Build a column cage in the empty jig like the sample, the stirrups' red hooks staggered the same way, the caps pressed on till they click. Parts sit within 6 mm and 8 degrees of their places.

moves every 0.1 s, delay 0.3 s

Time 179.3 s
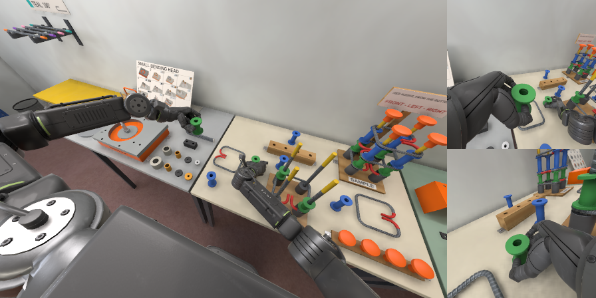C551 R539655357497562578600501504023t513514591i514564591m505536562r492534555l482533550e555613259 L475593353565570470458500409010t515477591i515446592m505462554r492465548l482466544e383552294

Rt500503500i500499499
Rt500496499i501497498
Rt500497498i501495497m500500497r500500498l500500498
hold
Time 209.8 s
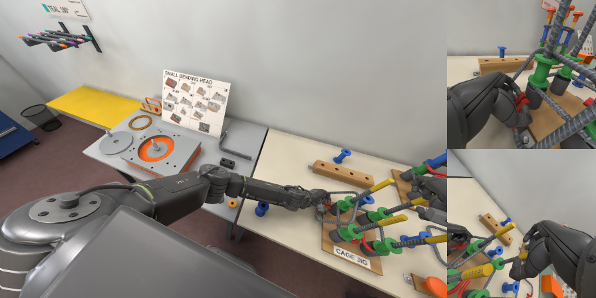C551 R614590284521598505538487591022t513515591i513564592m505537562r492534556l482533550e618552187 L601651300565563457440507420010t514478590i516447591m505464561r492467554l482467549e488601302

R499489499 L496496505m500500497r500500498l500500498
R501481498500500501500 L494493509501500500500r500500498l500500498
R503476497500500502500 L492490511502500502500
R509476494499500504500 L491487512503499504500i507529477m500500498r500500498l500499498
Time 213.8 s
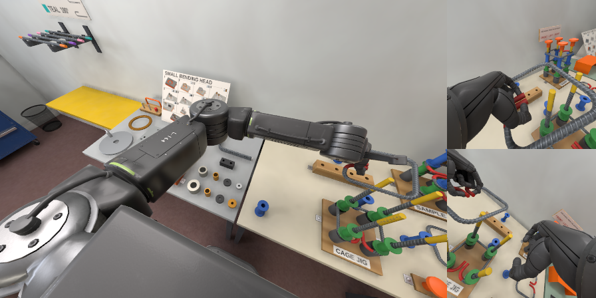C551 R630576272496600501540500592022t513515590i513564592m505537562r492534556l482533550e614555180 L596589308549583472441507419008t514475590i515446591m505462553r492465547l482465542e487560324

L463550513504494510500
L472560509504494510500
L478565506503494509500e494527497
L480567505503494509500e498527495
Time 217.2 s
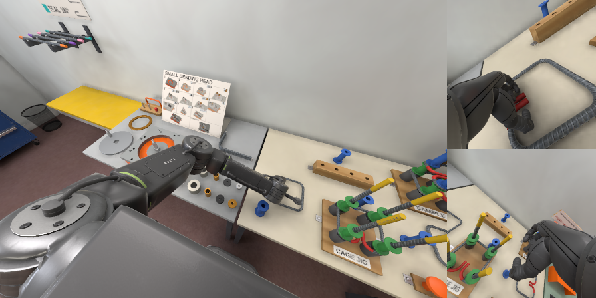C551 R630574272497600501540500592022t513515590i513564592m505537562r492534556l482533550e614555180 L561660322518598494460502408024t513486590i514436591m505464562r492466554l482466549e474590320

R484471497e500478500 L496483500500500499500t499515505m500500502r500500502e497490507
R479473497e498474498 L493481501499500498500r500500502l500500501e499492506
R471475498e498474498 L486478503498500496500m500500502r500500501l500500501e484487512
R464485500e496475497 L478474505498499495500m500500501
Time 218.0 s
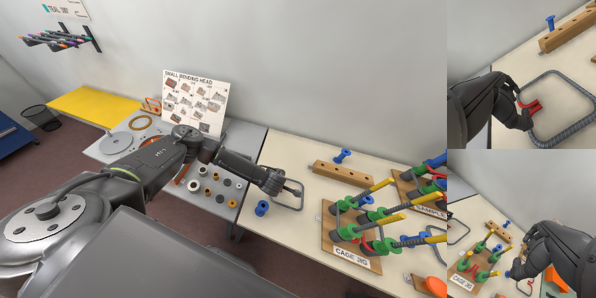C551 R616556271497600501540500592022t513515590i513564592m505537562r492534556l482533550e615544181 L556647323523597493461503408020t513484591i514437591m505463562r492466555l482467550e468584325

R465557521 L464472512496499492500
R466559523 L465474513496499492500
R467558525 L467477512496499492500
R467558526500499500500 L470480511497500493500
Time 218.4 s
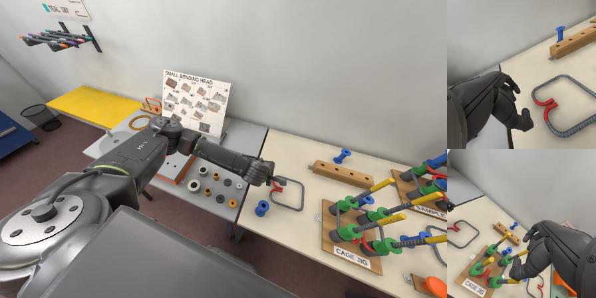C551 R604569276496600502539500592022t513515590i513564592m505537562r492534556l482533550e615542181 L546637327532594489462502407021t513484591i514437591m505463562r492466555l482467550e453579329

R469558527 L470481511497500493500e460486496
R469558528 L469480512497499493500e459485494
R469558529501500500500 L466478514496499492500e456482491
R469557530e495550546 L464476515496499492500e454482488
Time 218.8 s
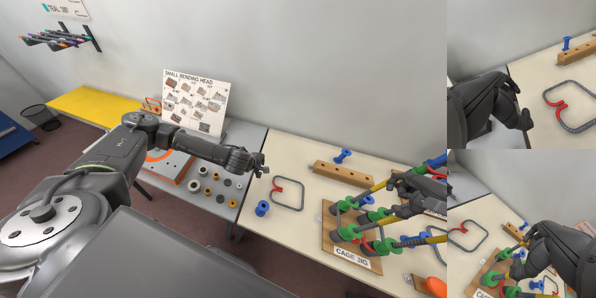C551 R594589285496600501539500592022t513515590i513564592m505537562r492534556l482533550e620551193 L535629331540590486463502407021t513484591i514437591m505463562r492466555l482467550e438575330

R469556532e491546545 L462476515496499492500e453481485
R470556533 L462475515497499492500e455481482
R470556533 L462475514497499492500e458480480
R470556534 L463475513497499492500
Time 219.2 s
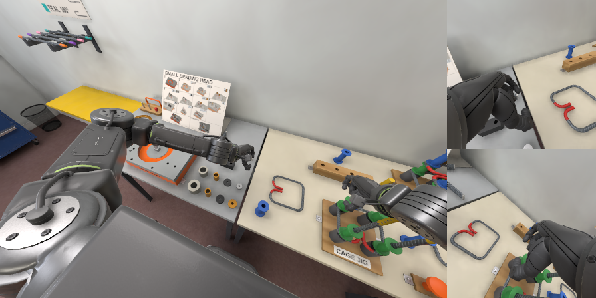C551 R584609294495600502539500592022t513515590i513564592m505537562r492534556l482533550e621569208 L525622335548586482464501407021t513484591i514437591m505463562r492466555l482467550e423570327

R470555534 L463475513497499492500
R470554535 L465476512497499493500
R471552535 L468477511497500494500
R474547532 L473480508498500495500
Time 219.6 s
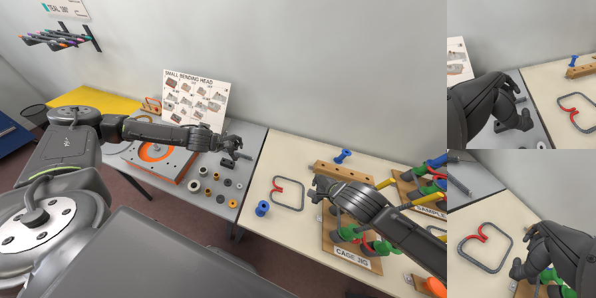C551 R574627306495600502538500592022t513515590i513564592m505537562r492534556l482533550e616584222 L513614340556580480466501406021t513484591i514437591m505463562r492466555l482467550e408563321

R479539526 L479484506499500496500
R486527518 L486488504499499497500
R493514509
hold
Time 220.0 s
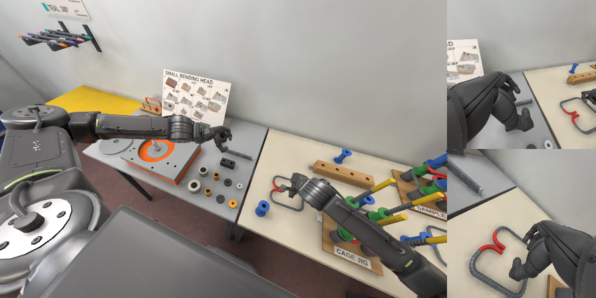C551 R565644317496600502538500592022t513515590i513564592m505537562r492534556l482533550e606597233 L503606344561576478466500406021t513484591i514437591m505463562r492466555l482467550e398558313

hold
hold
R501500499
hold
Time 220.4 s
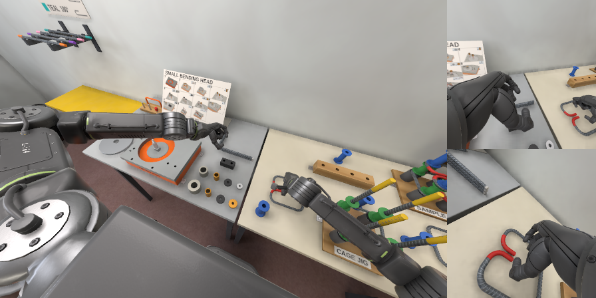C551 R562649321496600502538500592022t513515590i513564592m505537562r492534556l482533550e601601237 L500604345563574478467500406021t513484591i514437591m505463562r492466555l482467550e395556310

R502500499 L500500498
R503500499 L501500498
hold
L501500498
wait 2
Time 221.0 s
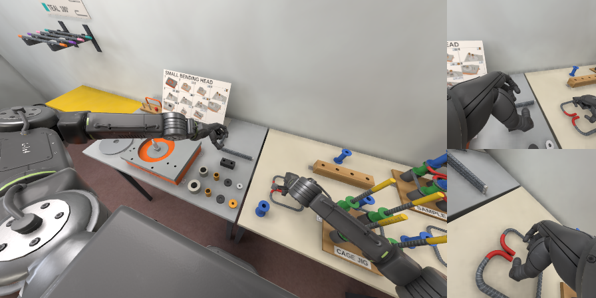C551 R563650321496600502538500592022t513515590i513564592m505537562r492534556l482533550e601601237 L500604345563574478467500406021t513484591i514437591m505463562r492466555l482467550e395556310

hold
R500509499500499501500e500499501
R499517499
R500523499500498501500
R499522499
R500520499
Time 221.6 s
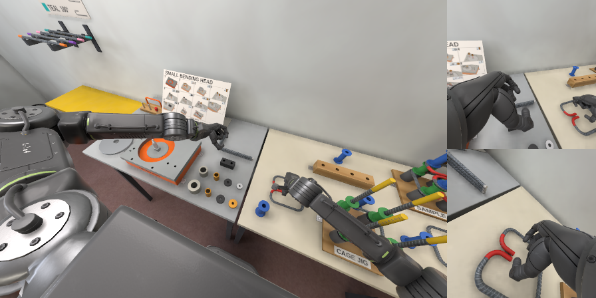C551 R563650321496600502538500592022t513515590i513564592m505537562r492534556l482533550e601601237 L500604345563574478467500406021t513484591i514437591m505463562r492466555l482467550e395556310

R500517499
R500512499
hold
hold
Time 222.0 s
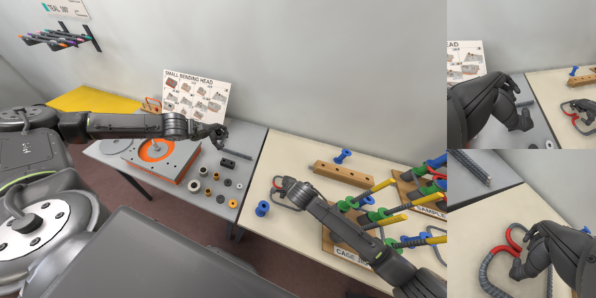C551 R563658321495600502537500593022t513515590i513564592m505537562r492534556l482533550e600603237 L500604345563574478467500406021t513484591i514437591m505463562r492466555l482467550e395556310

hold
Rt500502500i500497500
Rt501508500i501492500
Rt501511500i501488500
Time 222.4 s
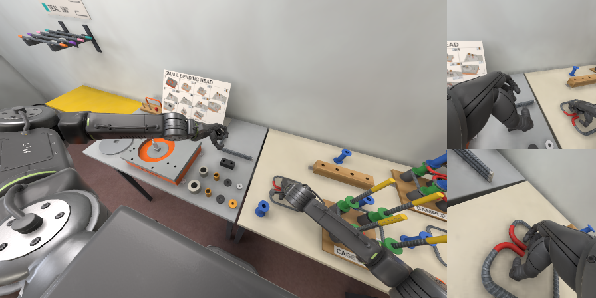C551 R563661321495600502537500593022t513515590i513564591m505537562r492534556l482533550e599604236 L500604345563574478467500406021t513484591i514437591m505463562r492466555l482467550e395556310

Rt501510500i501489501
Rt500507500i500496500
Rt500500498i501495497r500500499
Rt501512493i503484490m500500498r500500498l500500498
Rt503523486i506476482m500500497l501500498
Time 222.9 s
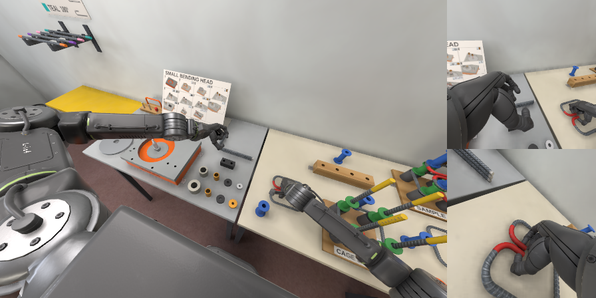C551 R563661321495600502537500593011t514523591i514555592m505537562r492534556l482533550e599604236 L500604345563574478467500406021t513484591i514437591m505463562r492466555l482467550e395556310

Rt504526485i506476482r500500497
Rt504528484i506474481m500500497l501500498
R500498499t504528483r500500498
R500495499m500500497r500500498l500500498
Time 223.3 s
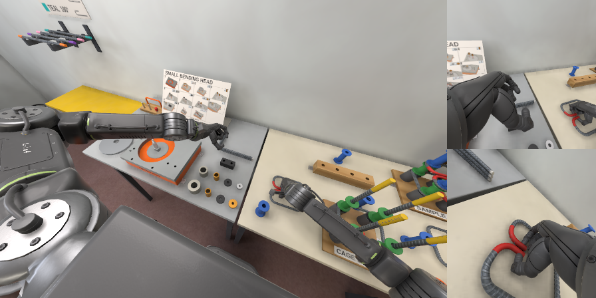C551 R563661321495600502537500593009t514523589i515553590m505537560r492534554l482533549e599604236 L500604345563574478467500406021t513484591i514437591m505463562r492466555l482467550e395556310

R500491499r500500498l500500498
R500483500i507472479m500500497r500500498
R500476499
R500466499m500500498r500500498l500501498
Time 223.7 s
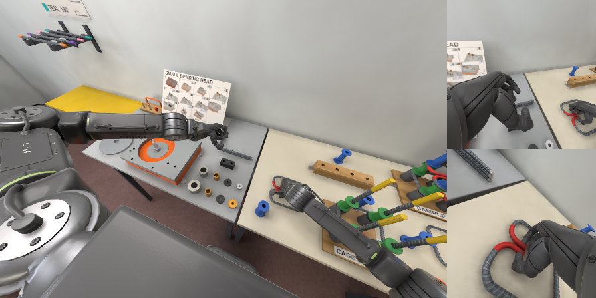C551 R563661321495600502537500593008t515525590i515554591m505537557r492534551l482533546e599604236 L500604345563574478467500406021t513484591i514437591m505463562r492466555l482467550e395556310

R500458497e512486505
R503448493i507472477m500501498r500501498e515482503
R504441488e519477502
R506436484499500499500e524465504
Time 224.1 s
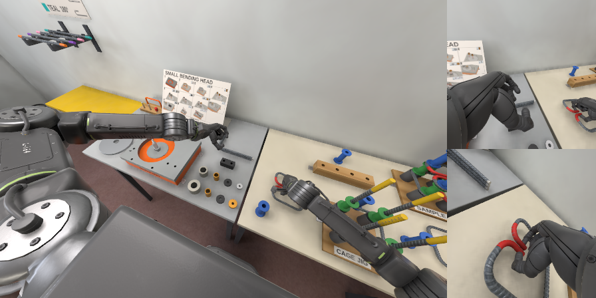C551 R562653321495600502537500593008t515525590i515555592m505537554r492534549l482533544e601602236 L500604345563574478467500406021t513484591i514437591m505463562r492466555l482467550e394556310

R506433483e531446510
R508431483e534426514
R509431483499500499500e532417512
R510431484499500498500e526418506
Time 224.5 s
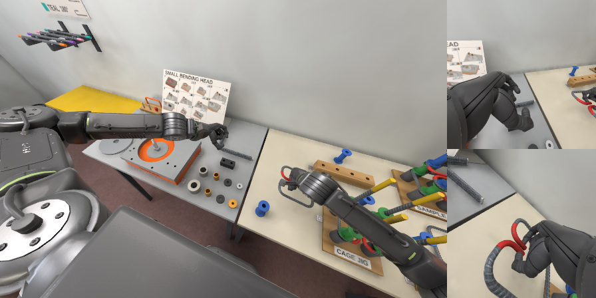C551 R564634318495600502537500593008t515525590i515555592m505538553r492534548l482534544e607595237 L500604345563574478467500406021t513484591i514437591m505463562r492466555l482467550e394556310

R511432485e518423500
R512431487e513431493
R513431488499500499500e509436488 Le500499501
R516431489498500498500e507443483
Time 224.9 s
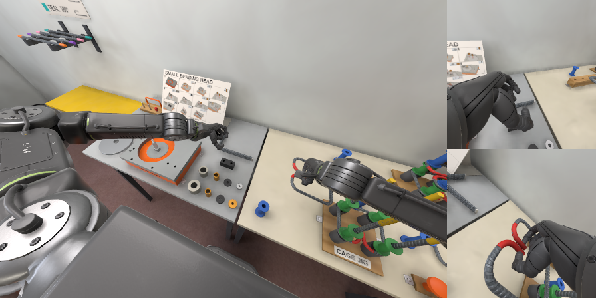C551 R567611313497600502537499593008t515525590i515555592m505538553r492534548l482534544e617570240 L500604345563574478467500406021t513484591i514437591m505463562r492466555l482467550e394556310

R520433489e504448478
R526435488498500498500e503452470
R533440485499499498500e501458462
R542452479499499498500e502469451
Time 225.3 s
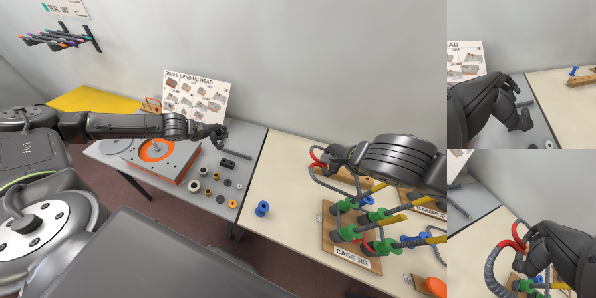C551 R571589309498600501537500593008t515525590i515555592m505538553r492534548l482534544e621549237 L500604345563574478467500406021t513484591i514437591m505463562r492466555l482467550e394556310

R550465473499500498500t503525484r500501499l500501499e502483444
R554482467499500498500e502498439
R555496463499500498500e502516438
R553508461
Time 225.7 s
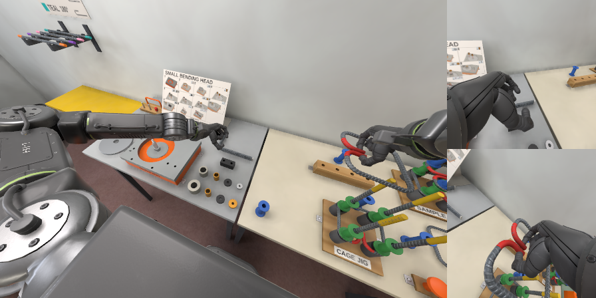C551 R583571304500600500536500593008t515525590i515555592m505538553r492534548l482534544e622535225 L500604345563574478467500406021t513484591i514437591m505463562r492466555l482467550e395556310

R549515461
R540516466499500498500
R531513473
R518508483
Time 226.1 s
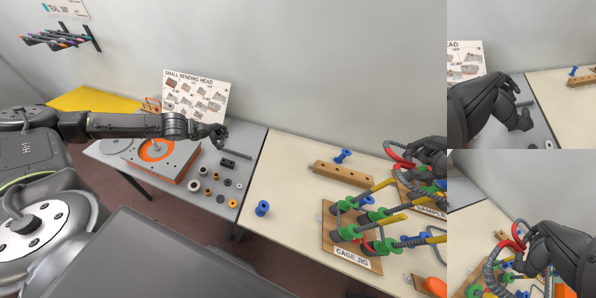C551 R600570292501600499536500593008t515525590i515555592m505538553r492535547l482535543e622538204 L500604345563574478467500406021t513484591i514437591m505463562r492466555l482467550e394556310

hold
R502500497
hold
hold
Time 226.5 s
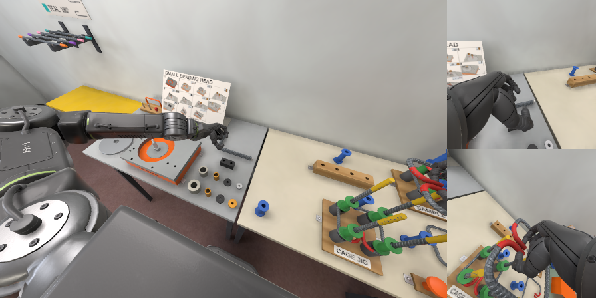C551 R610575284502600499535500594008t515525590i515555592m505538553r492535547l482535543e620548192 L500604345563574478467500406021t513484591i514437591m505463562r492466555l482467550e394556310

hold
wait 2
R497497499
hold
hold
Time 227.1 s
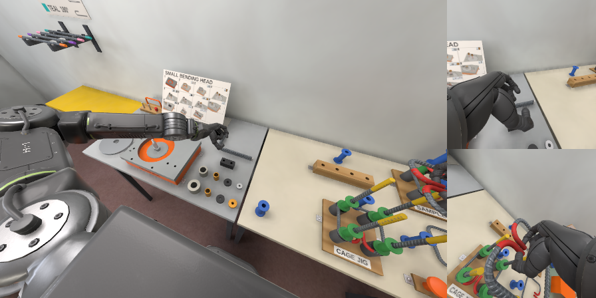C551 R611575284503600498536501593008t515525590i515555592m505538553r492535547l482535543e620548191 L500604345563574478467500406021t513484591i514437591m505463562r492466555l482467550e394556310

hold
hold
R499508499501501499500
R499517499502501499500
R499525499503502498500
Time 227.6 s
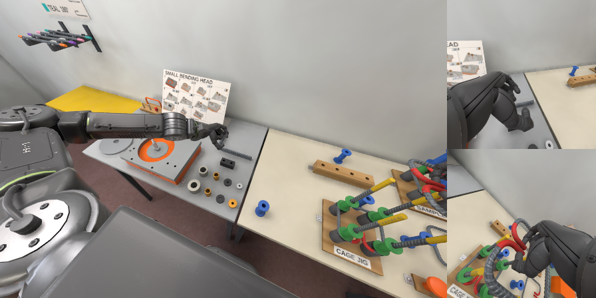C551 R610575284503600498536501593008t515525590i515555592m505538553r492535547l482535543e620548191 L500604345563574478467500406021t513484591i514437591m505463562r492466555l482467550e394556310

R500527499503502498500
R500526498
R499525499
R499524499501500500500t503525485i507472476r499501500
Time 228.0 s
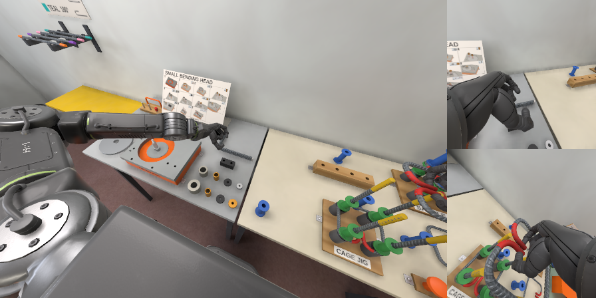C551 R610579284504600500537499593008t515525590i515555592m505538553r492535547l482535543e620550190 L500604345563574478467500406021t513484591i514437591m505463562r492466555l482467550e394556310

R499524499
R499527498501500501500
R499531498501499502500
R500536498501499503500
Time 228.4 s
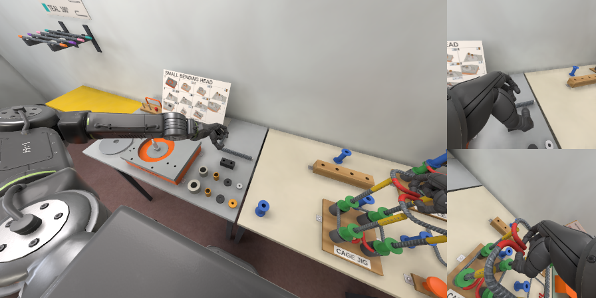C551 R610588284505600502538497593008t515525590i515555592m505538553r492535547l482535543e619552188 L500604345563574478467500406021t513484591i514437591m505463562r492466555l482467550e394556310

R501539499502499504500
R501542499502499504500
R500544499502499503500
R499547499501499502500
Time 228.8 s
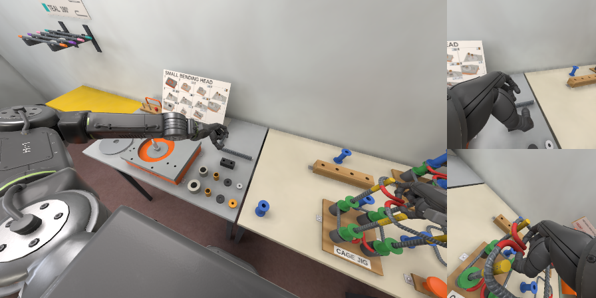C551 R611599284503600503537496593008t515525590i515555591m505538553r491536547l482535543e618553187 L500604345563574478467500406021t513484591i514437591m505463562r492466555l482467550e394556310

R498547499
R498541499
R498533499
R499525499
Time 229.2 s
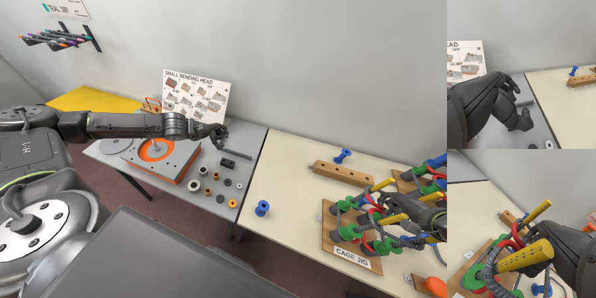C551 R611614284498600505536496593008t515525590i515555591m505538553r491536547l482535543e619554188 L500604345563574478467500406021t513484591i514437591m505463562r492466555l482467550e394556310

R499519499
R499512499
hold
hold
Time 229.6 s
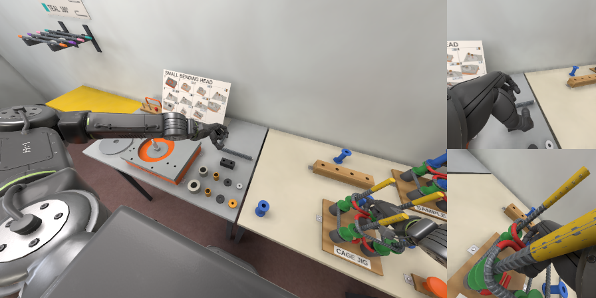C551 R610627284498600505536496593008t515525590i515555591m505538553r491536547l482535543e620554192 L500604345563574478467500406021t513484591i514437591m505463562r492466555l482467550e394556310

hold
hold
R499499499t502518491i505479486
Rt500504499i501494498
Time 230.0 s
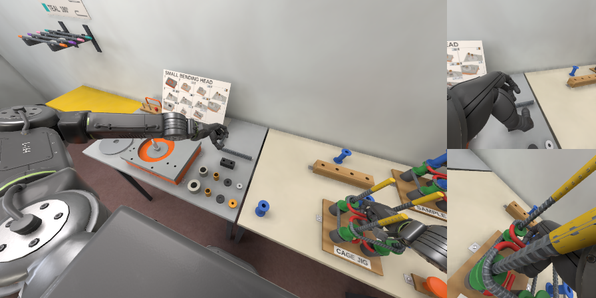C551 R611630284498600505536496593008t515525590i515555591m505538553r491536547l482535543e621554194 L500604345563574478467500406021t513484591i514437591m505463562r492466555l482467550e394556310

Rt500499500i500501500
Rt500499500
Rt500498499i500501499
Rt500498499i500501499
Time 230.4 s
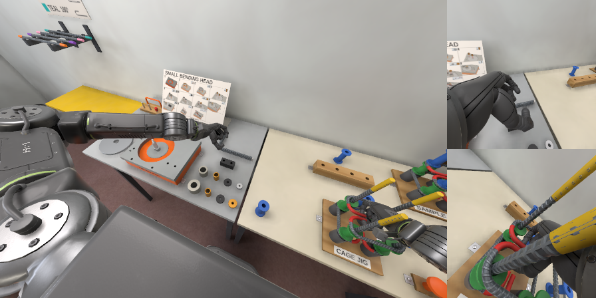C551 R610630284498600505536496593009t514524590i515554591m505538553r491536547l482535543e621554194 L500604345563574478467500406021t513484591i514437591m505463562r492466555l482467550e394556310

Rt499493500i499506500m500499502r500500501l500500501
R500499499t499492500i499507500m500499506r500500503l501498502
Rt499495500i499505500m500498506r500499503l500498504
Rt500498500i500501500m500499506r500498506l500499503
R500496499m500500504l500500502
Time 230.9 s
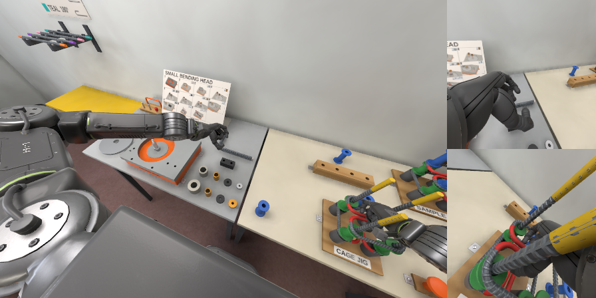C551 R610630284498600505536496593017t514519590i514560591m505537554r491536548l482535543e621554194 L500604345563574478467500406021t513484591i514437591m505463562r492466555l482467550e394556310

R500486499t500501501m500501503r500500503l500501503
R500474499r500500502
R500460499l500500501
R500450499m500500501l501500501
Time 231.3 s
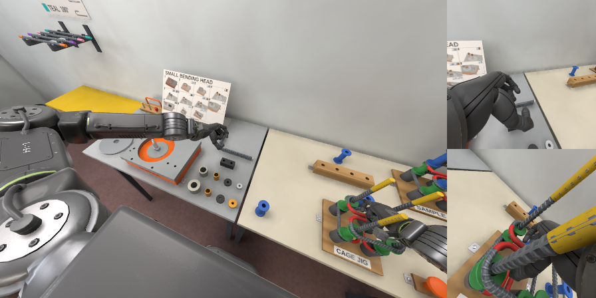C551 R611630284498600505536496593021t514515590i514563591m505536561r491534553l482533547e621554194 L500604345563574478467500406021t513484591i514437591m505463562r492466555l482467550e394556310

R499443499
R499440499r500500501
R499438499l500499501
R500438500500499501500
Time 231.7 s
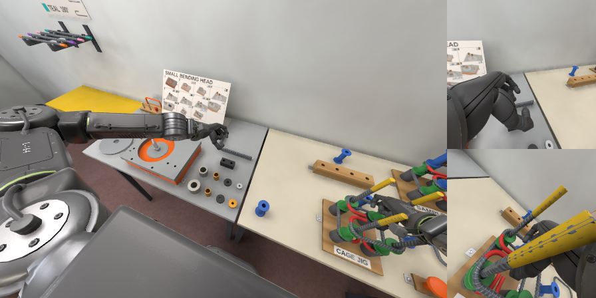C551 R611617284498600505536496593021t513516591i514563591m505537562r491534555l482534549e619554189 L500604345563574478467500406021t513484591i514437591m505463562r492466555l482467550e394556310

R502440502
R504445504501498503500
R506456507501497504500
R507468508502497505500
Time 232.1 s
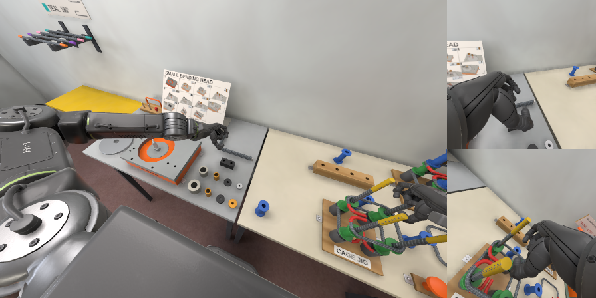C551 R611596284498600505536496593020t513516591i514563591m505537563r491534556l482533550e618553186 L500604345563574478467500406021t513484591i514437591m505463562r492466555l482467550e395556310

R505482506501498503500
hold
hold
hold
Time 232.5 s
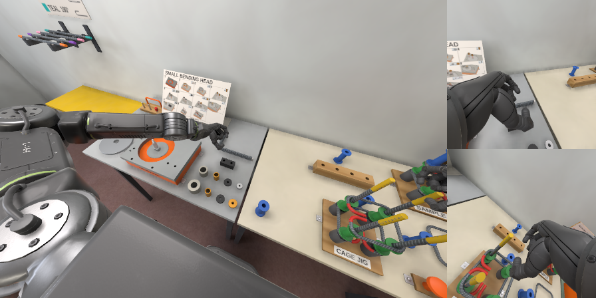C551 R613582286493600506533497594020t513516591i514563591m505537563r491534556l482533550e619551187 L500604345563574478467500406021t513484591i514437591m505463562r492466555l482467550e395556310

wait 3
R500500500
hold
R500500499
hold
hold
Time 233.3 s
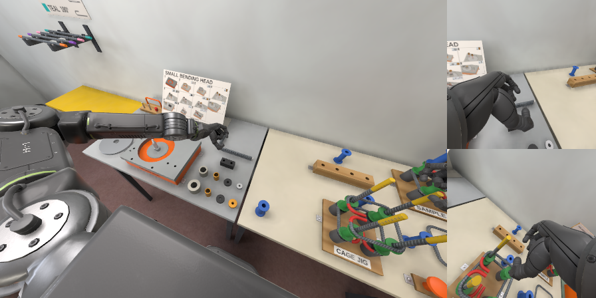C551 R613581287493600506533497594020t513516591i514563591m505537563r491534556l482533550e619551188 L500604345563574478467500406021t513484591i514437591m505463562r492466555l482467550e394556310

hold
B501497500
B502489500
R500500499 B504478500
B506468500
